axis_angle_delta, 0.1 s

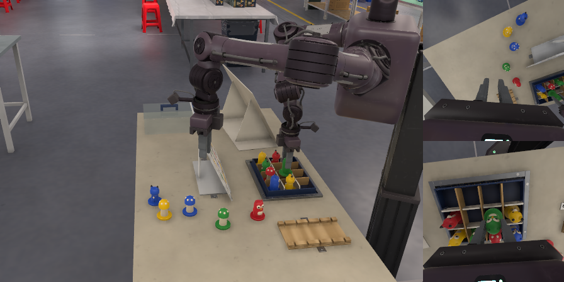R 274 -37 89, 0 0 -100, -49 87 0, 32. L 437 383 312, 0 -1 -100, 5 -100 1, 20. Base. Camera 83 1282 840, 31 -83 -46, -93 -36 3

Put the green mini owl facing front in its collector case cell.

right position: 0.1 0.0 -1.7; rotation: 0.10 -0.97 -0.24 0.4; gripper: 2.2
left position: 0.0 0.0 0.0
base: 0.0 0.0 0.0
